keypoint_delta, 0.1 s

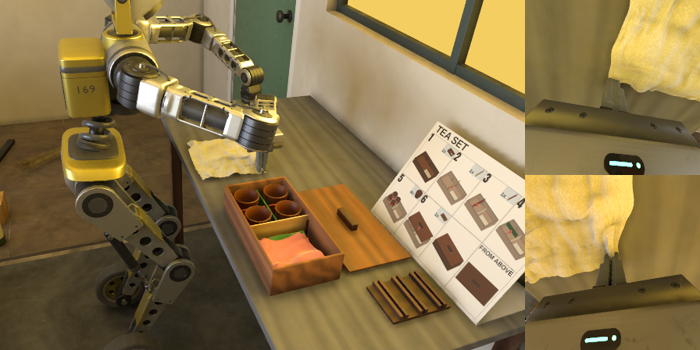R 48 789 1288, 1 100 0, 93 0 37, 2. L 5 789 1508, 0 100 0, -93 0 -36, 0. Base. Camera 803, 4 53 84, 100 -7 0

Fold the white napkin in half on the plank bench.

R500502500504500501496500498 L500493500500500500500500500 B500500500
